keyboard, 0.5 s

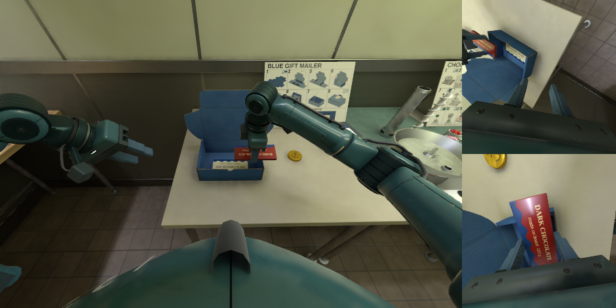R 73 391 395, 1 99 16, 1 16 -99, 58. L -238 314 300, 41 82 41, -88 47 -7, 44. Base. Head 0 46. Camera 514, 0 72 70, 100 0 0

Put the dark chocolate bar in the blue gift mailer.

R> a77 f32 w21 k3 x2
